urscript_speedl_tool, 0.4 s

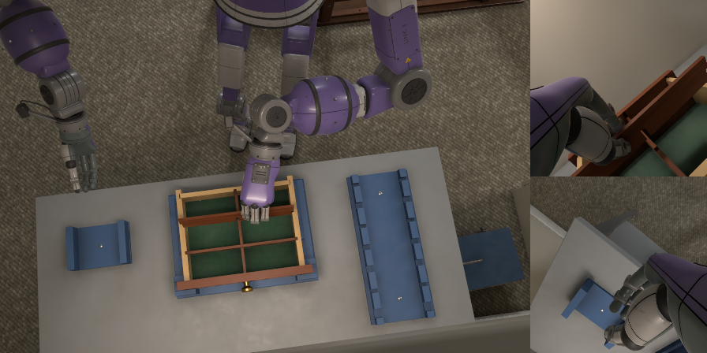R -415 1082 224, 11 20 -97, -12 97 19, 16, tips 15 31 125, 22 62 125, 4 62 125, -12 63 122. L -33 1053 164, -5 92 -40, 14 40 91, 0, tips 16 -41 124, 21 -59 127, 3 -54 125, -13 -51 121. Base. Camera 1193, 0 98 22, 100 0 0

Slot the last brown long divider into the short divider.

speedl(in_tool([0.000, 0.000, 0.000, 0.00, 0.00, 0.00]), a=5) # right
rq_move(212) # right
set_thumb([0.000, 0.000, 0.000]) # right
set_index([0.000, 0.000, 0.000]) # right
set_middle([0.000, 0.000, 0.000]) # right
set_ring([0.000, 0.000, 0.000]) # right
speedl(in_tool([0.003, 0.003, 0.010, 0.01, 0.01, 0.00]), a=5) # left
rq_move(255) # left
set_thumb([0.000, 0.000, 0.000]) # left
set_index([0.000, 0.000, 0.000]) # left
set_middle([0.000, 0.000, 0.000]) # left
set_ring([0.000, 0.000, 0.000]) # left
set_base([0.000, 0.000, 0.000])
